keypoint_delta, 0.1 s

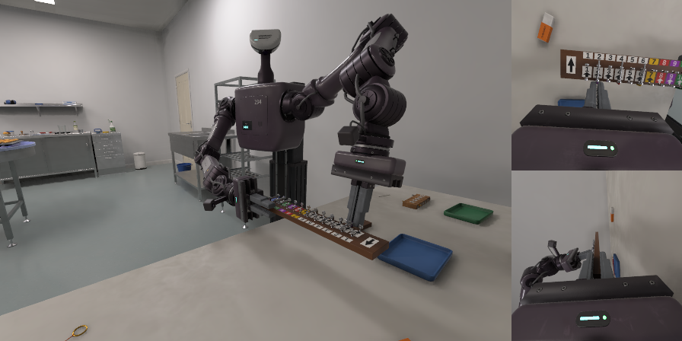R 27 211 510, 58 -1 -81, 4 100 2, 12. L 182 191 405, -17 98 -12, -58 0 81, 2. Camera 295, 0 23 97, 100 2 0

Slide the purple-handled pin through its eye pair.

R500500500500511501499488500 L513499509502501497497501504
